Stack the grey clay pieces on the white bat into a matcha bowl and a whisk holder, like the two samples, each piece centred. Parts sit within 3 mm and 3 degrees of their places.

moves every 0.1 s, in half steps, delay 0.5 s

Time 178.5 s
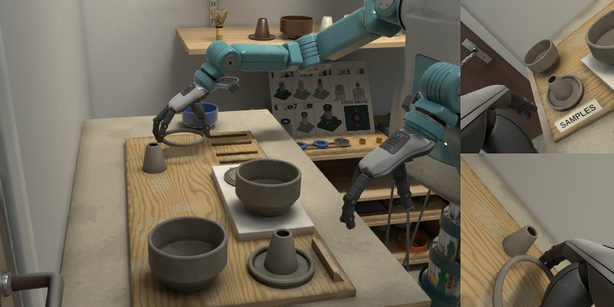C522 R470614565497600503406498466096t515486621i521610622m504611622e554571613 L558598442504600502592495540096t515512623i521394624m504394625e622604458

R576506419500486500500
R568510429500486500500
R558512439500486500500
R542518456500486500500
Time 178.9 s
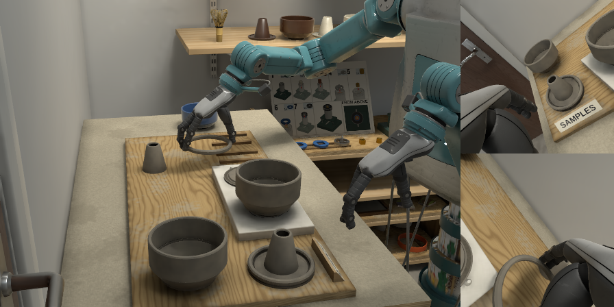C522 R487612548497600503410498456096t515486621i521610622m504611622e557575613 L558598442504600502592495540096t515512623i521394624m504394625e622604458

R527520473498486499500
R513514487
hold
hold
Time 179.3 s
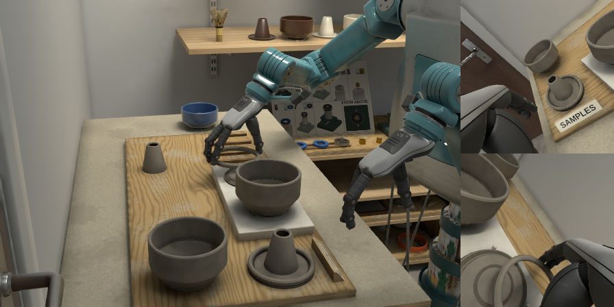C522 R503613531496600502415498448096t515486621i521610622m504611622e558582606 L559598442504600502592495540096t515512623i521394624m504394625e622604458

R500500500
R500502500
R502508501t499510502i499488504m501497501
R502512501
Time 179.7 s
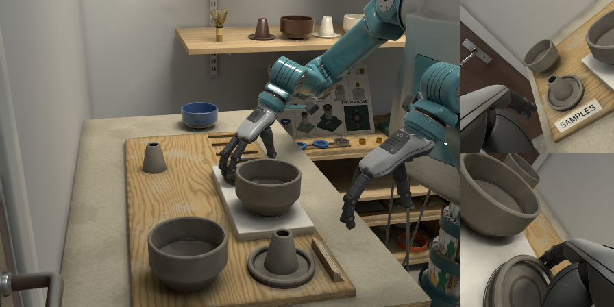C522 R510617524497600502420498440096t515486621i521610622m504611622e559585604 L558598442504600502592495540096t515512623i521394624m504394625e622604458

R502514501
R500512500
hold
R500502500
hold
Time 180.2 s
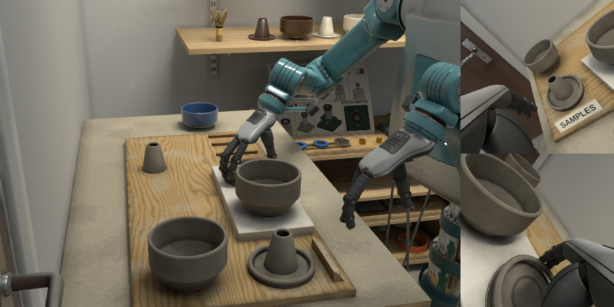C522 R510618524497600502420498440096t515486622i521610622m504611622e559585604 L558598442504600502592495540096t515512623i521394624m504394625e622604458

hold
Rt500504501i499494502m501499500
Rt500499500i500499500m500499500
Ri500501499m500501499
Rt500499499i500502499m500502499
Rt500499499i500503499m500503499
Rt500498498i500503498m500503498
Rt499495497i500504497m500504497
Rt500495497m500502498
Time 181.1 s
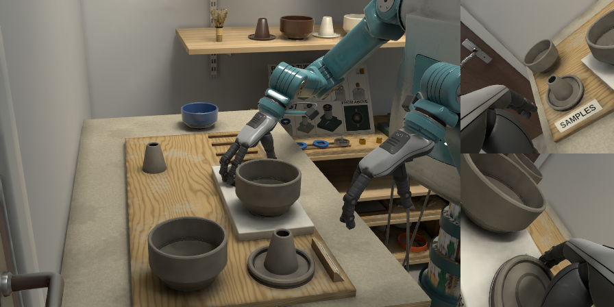C522 R510620524497600502420498440096t514484621i521611622m504611622e560585604 L558598442504600502592495540096t515512623i521394624m504394625e622604458

Rt501496498
Rm500501500
hold
hold
R489482504
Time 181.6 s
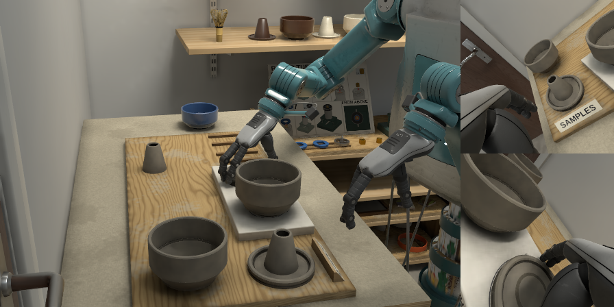C522 R510620524497600502420498440096t514481619i521614619m504615620e560585604 L558598442504600502592495540096t515512623i521394624m504394625e622604458

R475464509
R450462519
R425472528t500502501i500497502m500498502
R406478536501510498500t500508504i500491505m500492505
R396478538498520499500t500511506i500488507m500488506
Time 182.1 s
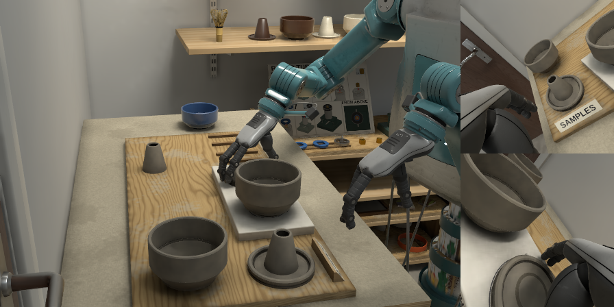C522 R510619524497600502420498440096t515478617i521617618m504617619e560585604 L558598442504600502592495540096t515512623i521394624m504394625e622604458

R394478539498526499500i500488505m500487504
R394478539498526499500i500488503m500488502
R395480540500526500500t500506502i500491501m500490501
R396480538499526502500t500509501i500490500m500488500
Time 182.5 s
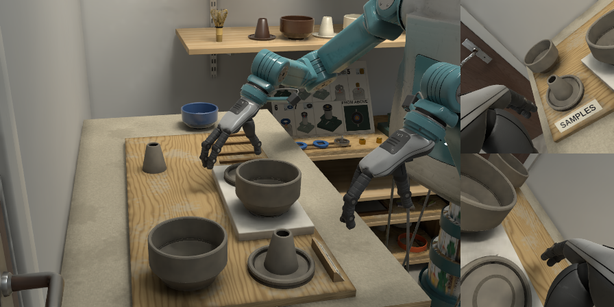C522 R497612529497600502419499441096t515479618i521615619m504616620e555581604 L559598442504600502592495540096t515512623i521394624m504394625e622604458

R406482536499526502500t500508501i500488500m500488500
R418488530500526500500t500507500i500494500m500495500
R436500524500526500500t500509500i500495500m500495500
R458510515500526500500t500502500i500498500m500499500
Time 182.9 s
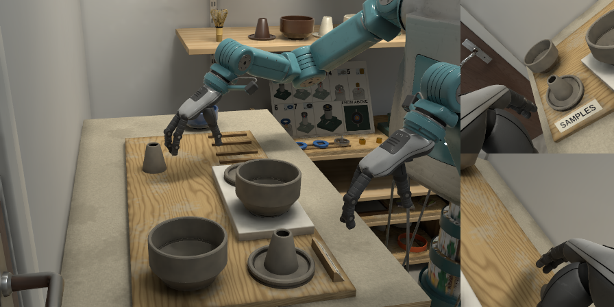C522 R475608537499600501410500456096t515489623i521599625m504600625e547577600 L558598442504600502592495540096t515512623i521394624m504394625e622604458

R478512508t500505501i500494500m500496500
R493504502500506503500t500504500i500499500m500499500
Rt500504500
R500500500500500500500
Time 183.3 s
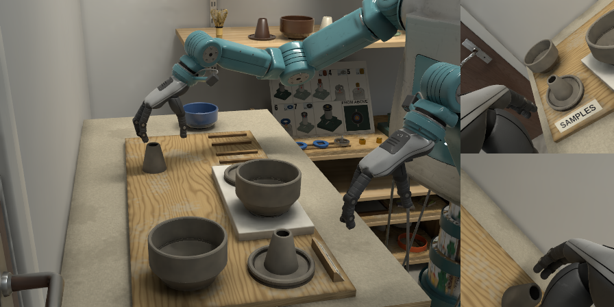C522 R456605545500600500403500474074t515499624i521588625m505589625e539573592 L558598442504600502592495540096t515512623i521394624m504394625e622604458

R500502500i500499500m500499500
Rt500505500i500496500m500497500
Rt500499500i500500501m499500500
Rt500501500i500502500
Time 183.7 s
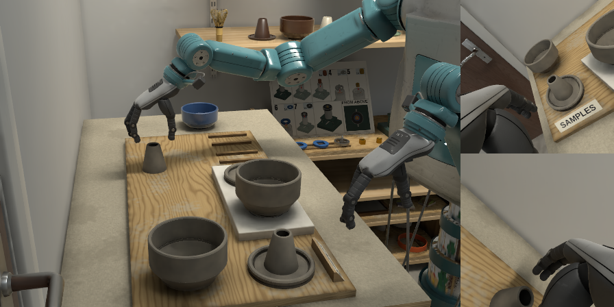C522 R452606546500600500401500484065t515505625i521584625m505586625e537572588 L558598442504600502592495540096t515512623i521394624m504394625e622604458

R500506500
R500516500m500501500
R500526500
R500534500
